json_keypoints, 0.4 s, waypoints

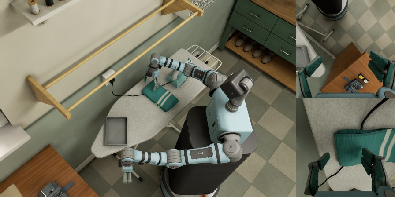R 386 -451 934, 7 18 -98, -71 70 8, 89. L 552 212 1026, 0 0 -100, 0 100 0, 120. Camera 568 733 2571, -8 -54 -84, -100 4 7
{"right": {"points": [377.0, -473.5, 1051.5, 424.2, -489.5, 929.6, 347.3, -413.3, 938.2]}, "left": {"points": [551.9, 211.9, 1145.9, 552.1, 282.0, 1025.9, 552.1, 142.0, 1025.8]}}

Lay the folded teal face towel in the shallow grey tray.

{"right": {"points": [386.8, -480.2, 1021.9, 420.5, -482.8, 896.8, 352.1, -415.3, 915.2]}, "left": {"points": [552.3, 212.0, 1145.5, 552.3, 282.1, 1025.6, 552.3, 142.1, 1025.5]}}
